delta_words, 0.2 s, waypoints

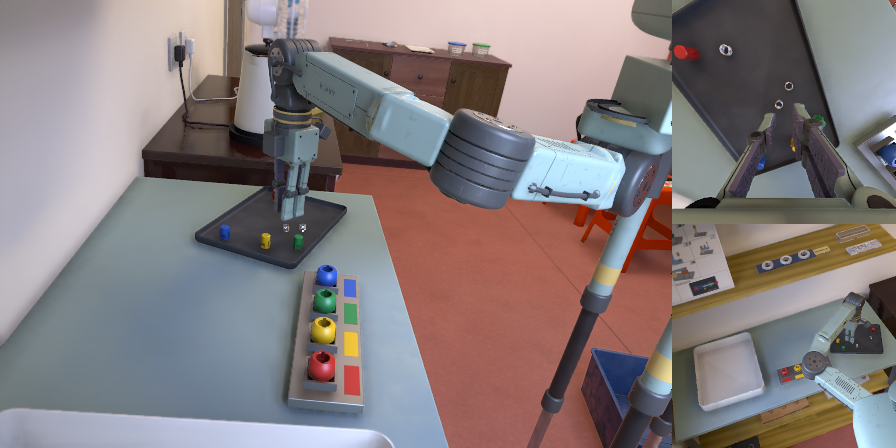R -46 379 834, 1 100 -1, 71 -1 -71, 22. Camera 440, 5 44 90, 99 -11 0

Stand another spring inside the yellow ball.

R left 1 down 10 away 7 tipaway 1 cw 1
